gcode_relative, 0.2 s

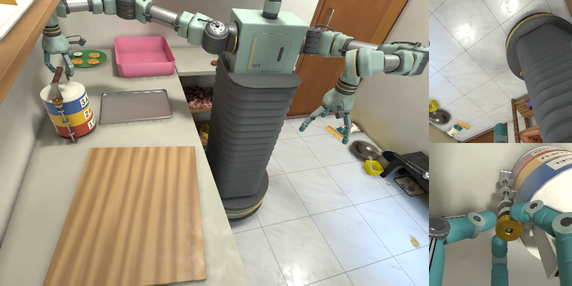R 5 -814 212, 0 0 -100, 96 -28 0, 23, tips 0 -13 143, 21 7 146, -21 11 146. L 438 114 238, 0 0 -100, 0 -100 0, 142, tips 0 82 147, 71 -41 147, -71 -41 147. Base. Camera 987 -434 732, -70 20 -69, 18 98 10

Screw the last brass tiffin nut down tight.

T1 G91 G1 X0.7 Y-4.0 Z-0.5 A0.0 B0.0 C23.0 S30.2
T1 M100 (thumb) 0.0 -1.9 0.5
T1 M100 (index) 1.3 0.8 0.2
T1 M100 (middle) -1.6 0.7 0.1
